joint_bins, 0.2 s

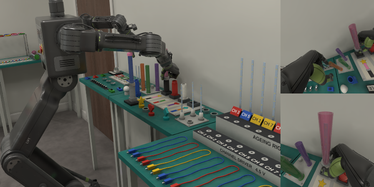R joints 81 9 -108 66 66 -22 79, 597 114 860, -10 56 -82, 99 17 0, 20, tips 15 23 124, 15 71 125, 7 44 74, -10 40 65, -22 39 59. L joints 88 56 -86 123 54 -92 88, 473 239 985, 0 0 -100, -92 -39 0, 20, tips 15 -22 124, 15 -72 125, 6 -43 74, -10 -40 66, -21 -39 59. Torso joints 415. Base. Camera -184 -1518 1352, 34 89 -31, 93 -37 -6

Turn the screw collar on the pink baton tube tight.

117 129 146 145 59 90 201 9 129 134 127 129 122 126 128 128 126 128 128 127 129 128 126 128 128 128 128 128 128 128 56 128 128 128 128 128 128 128 128 128 128 128 128 128 128 128 128 128 128 128
